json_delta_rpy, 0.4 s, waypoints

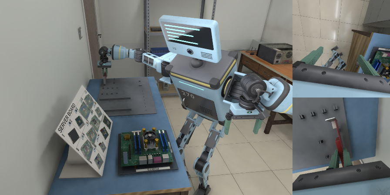R 212 -833 80, 3 -3 -100, 77 -64 4, 13. L 380 379 225, -1 0 -100, 71 -71 -1, 110. Base. Camera 1130 571 751, -62 -62 -48, -70 71 -1

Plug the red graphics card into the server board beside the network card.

{"right": {"position": {"x": 6.2, "y": 13.6, "z": 23.6}, "rotation": {"roll": -0.1, "pitch": 0.0, "yaw": 0.0}, "grip": 0.00}, "left": {"position": {"x": 0.0, "y": 0.1, "z": 0.0}}}
